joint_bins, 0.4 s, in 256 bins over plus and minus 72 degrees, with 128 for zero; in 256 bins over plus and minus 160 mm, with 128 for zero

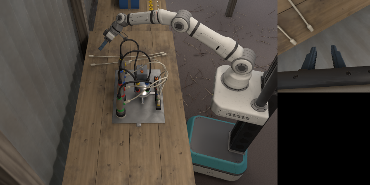R joints 8 63 47 -133 -48 -37, 903 5 1000, 52 48 -70, -20 87 45, 32. Torso joints 531. Base. Camera 332 1122 2057, 18 -61 -77, -96 -28 0

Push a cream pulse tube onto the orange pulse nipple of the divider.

122 134 128 130 153 105 74 128 128 128 128
